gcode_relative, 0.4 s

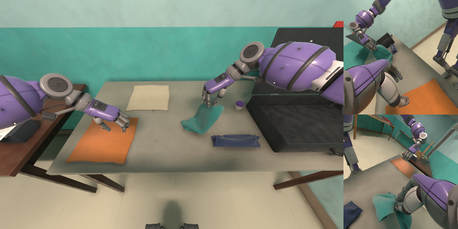R 536 -171 163, 0 1 -100, -12 99 1, 2, tips 15 33 125, 21 51 126, 8 50 126, -13 47 122. L 429 231 123, 0 -2 -100, 0 100 -2, 50, tips 15 -15 124, 21 -79 125, 4 -79 125, -13 -80 122. Base. Head 0 49. Camera 162 0 519, 66 0 -75, 0 -100 0

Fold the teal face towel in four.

T1 G91 G1 X-11.1 Y27.5 Z46.9 A-0.2 B0.3 C-2.7 S0.0
